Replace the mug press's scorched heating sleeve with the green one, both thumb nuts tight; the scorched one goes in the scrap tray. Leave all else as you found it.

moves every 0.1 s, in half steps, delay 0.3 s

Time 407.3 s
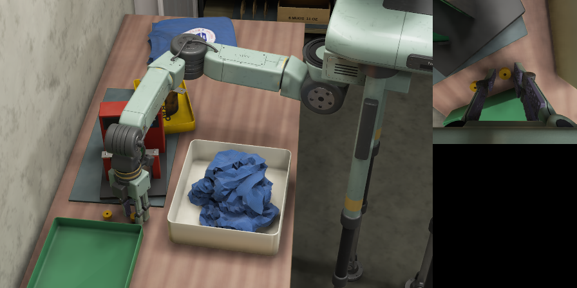C544 R439838544500600500584500445026e472781628

hold
hold
R500500500500500500490
hold
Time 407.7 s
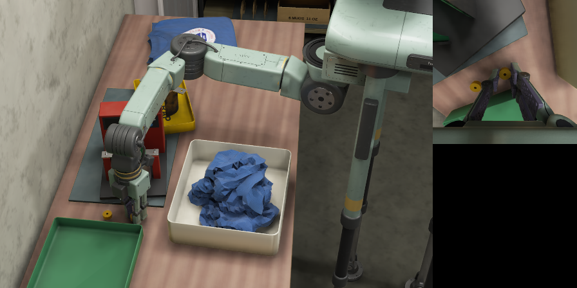C544 R439838544500600500584500445021e472781628

hold
hold
hold
R500496500
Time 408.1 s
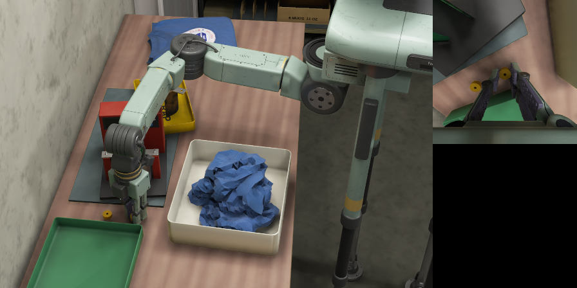C544 R439838544500600500584500445021e472781628

R500488502
R508468508
R517450517
R526444529
R534446538
R539446548
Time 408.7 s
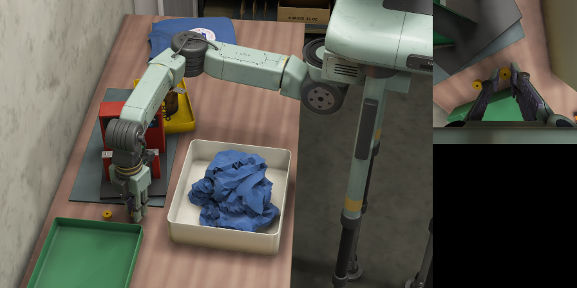C544 R442830546499600500584501445021e473778630

R539440558500500498500
R532440562
R522442565
R509450560
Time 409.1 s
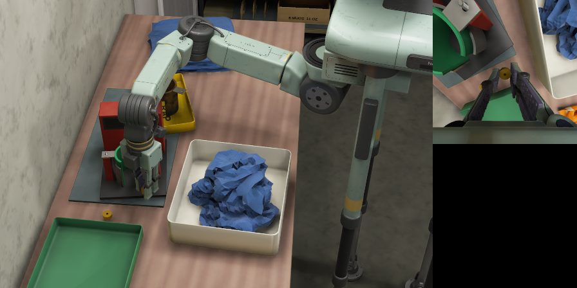C544 R449820555499600499584501445021e478772640

R501460552
R499468546
R497476544
R496492536
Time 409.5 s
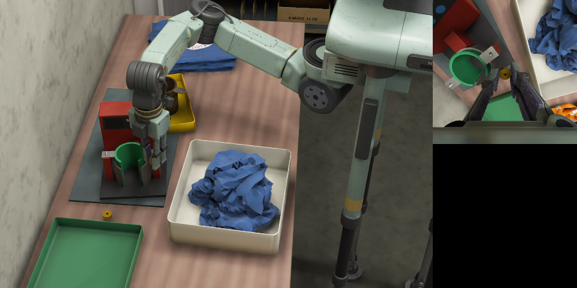C544 R452808569500600499584500445021e484768651

R498508526
R499512512
R500508504
hold
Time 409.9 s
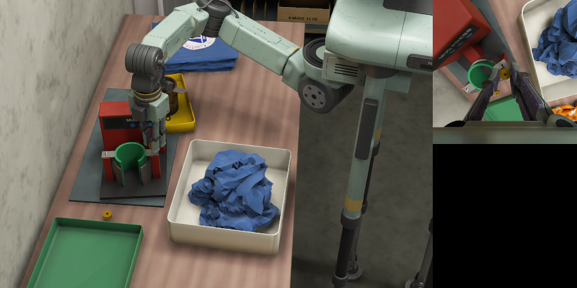C544 R451807576500600500584500445021e487768656

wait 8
R500502500
R500504500
R500506500
R500506500
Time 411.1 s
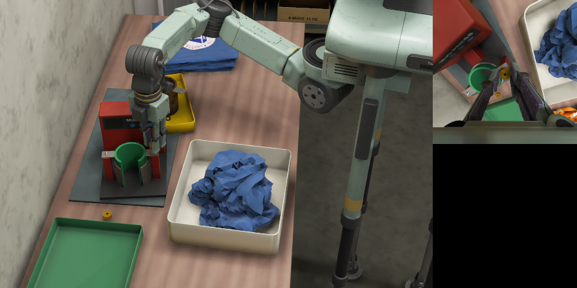C544 R451808576500600500584500445021e488769656

R500508500
R500508500
R500508500
R500506498
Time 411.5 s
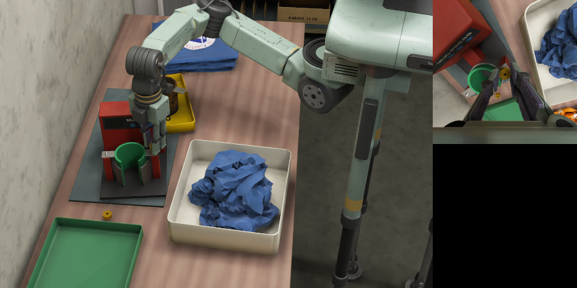C544 R451810576500600500584500445021e487769657

R500506498
hold
hold
R500502500500548500500
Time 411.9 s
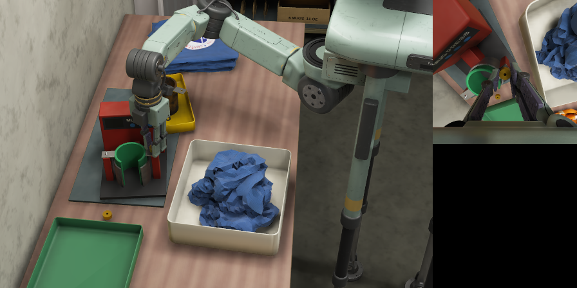C544 R451811576500600500584500445021e487770657

R500502500500598500500
R500502500500620500500
R500502500500620500500
R500502500500620500500
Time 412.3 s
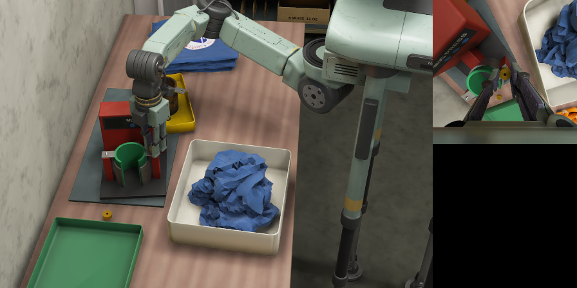C544 R451811576500600500568500426021e488767657

R500502500500620500500
R502502500498620500500
R502502500498622500500e506488502
R502502500500622500500e502494500
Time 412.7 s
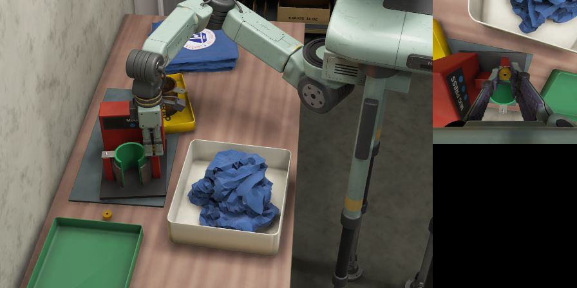C544 R451811576500600500476500403021e491760657

R502502500498620500500e498504500
R502502500498620500500e502500502
R500502500498620500500e498508502
R500502498498620500500e500502502
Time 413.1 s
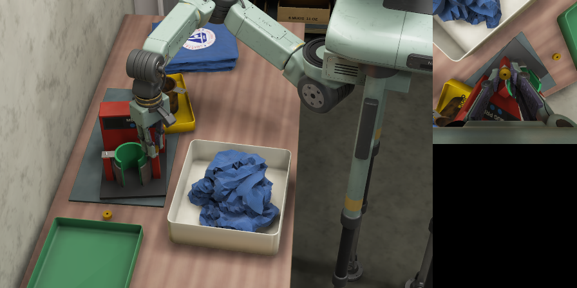C544 R451811576500600500409500459021e492757657

R500502498498620500500e498508502
R500502498498620500500e500502502
R500502498498622500500e498508502
R500502498500622500500
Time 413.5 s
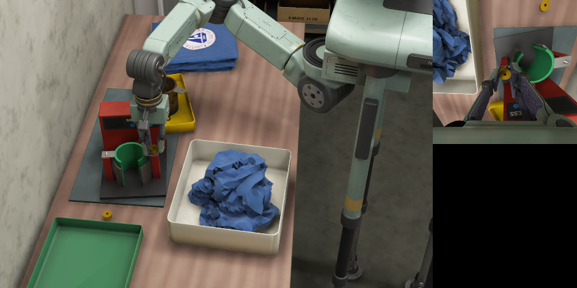C544 R451811576500600500406500534021e492758657

R500502498500622500500e498504500
R500502498498620500500e500502502
R500502498498620500500e498508502
R500502500498620500500e500500500
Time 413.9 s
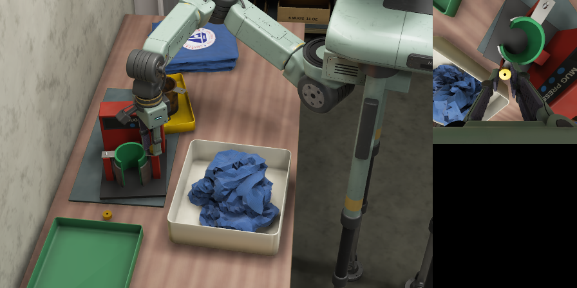C544 R451811576500600500479500598021e492757657

R500502500498622500500e498508502
R500502500498624500500e500500500
R500502500498620500500e500502500
R500502500498618500500e502500502
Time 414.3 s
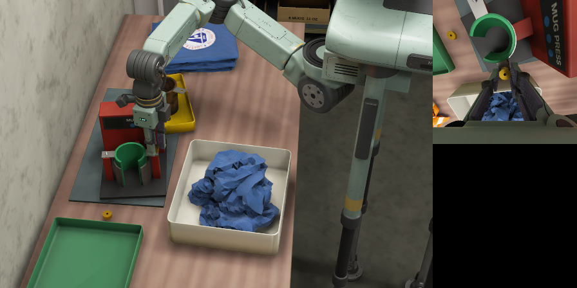C544 R451811576500600500563500578021e492758657

R500502500498614500500
R500502500498572500500
R500502500500526500500
hold
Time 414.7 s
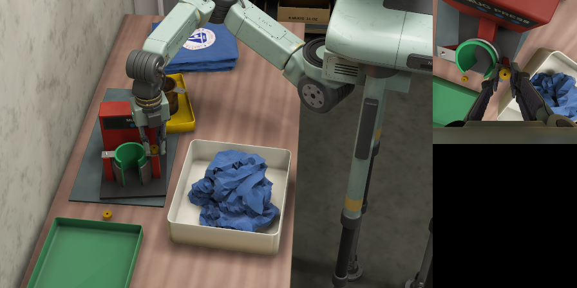C544 R451811576500600500599500511021e493756656

hold
R500502500500498500510
hold
hold
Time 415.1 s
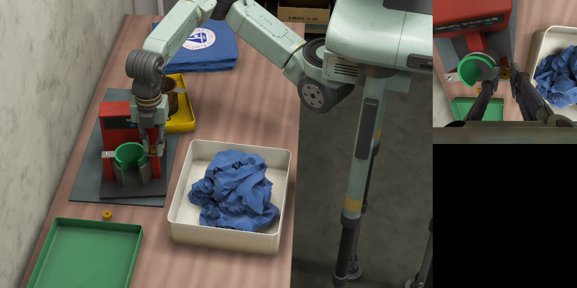C544 R451811576500600500599500490021e493754656

hold
R500500500500492500500
R500500500500450500500
R500500500500406500500e484538505
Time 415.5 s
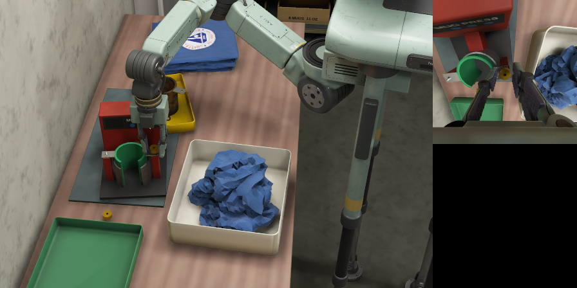C544 R451812576500600500600500490031e493755656

R500500500500382500500
R500500500500378502500
R500500500500380502500
R500500500500380500500e486540499
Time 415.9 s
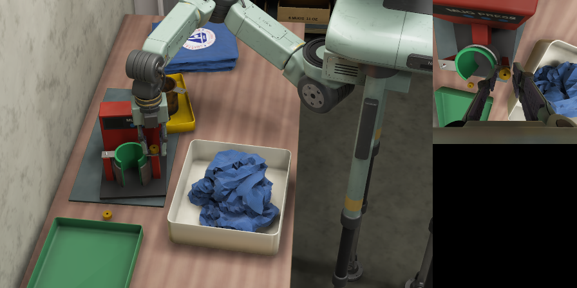C544 R451811576500600500594500535031e491761657

R500500500500380500500e494516498
R502500500500380500500e498502498
R502498500500382500500
R500502500500380500500e500498498
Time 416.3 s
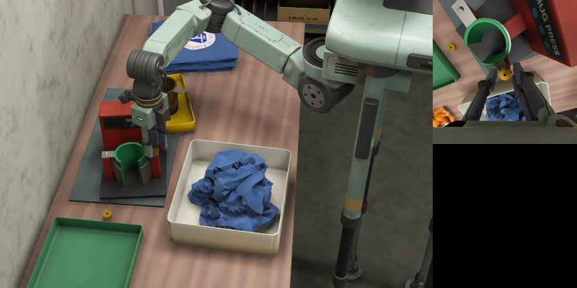C544 R451812576500600499530501595031e488767657

R498502500500380502500
R500498500500378502500e504488500
R500500500500378500500e502494500
R500500502500378500500e500502500
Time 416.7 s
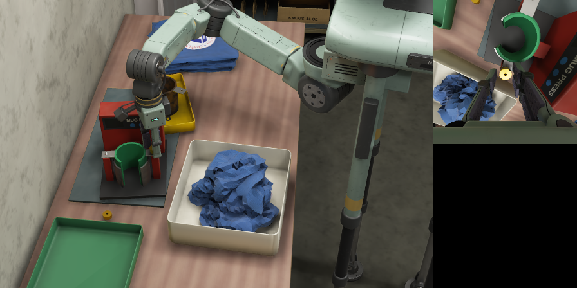C544 R451812576500600500437500577031e488768657

R500500500500378500500e500500500
R500500500500380500500
R500500500500380500500e500498500
R500502500500380502500e502496500
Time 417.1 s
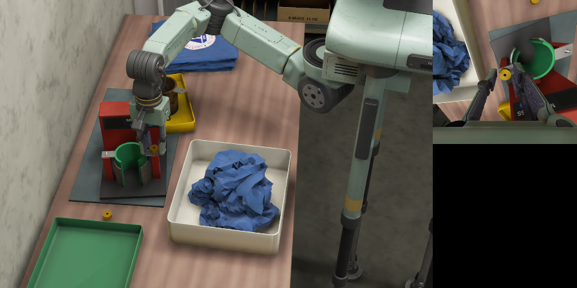C544 R451812576500600500400500498031e489767657

R500500500500380502500e502494500
R500500500500380500500e502494500
R498498502500380500500
R500500500500382500500e500500500
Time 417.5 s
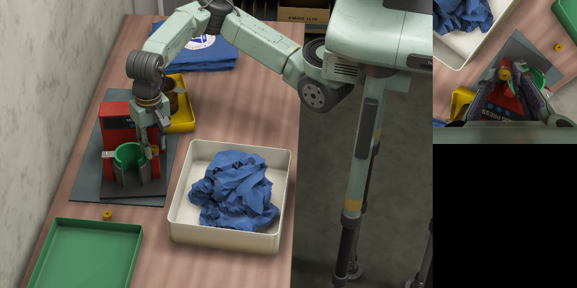C544 R451812576500600500430499428031e489767657

R500502500500380500500e500498498
R500500500500378502500
R500500500500378502500
R500500498500388500486
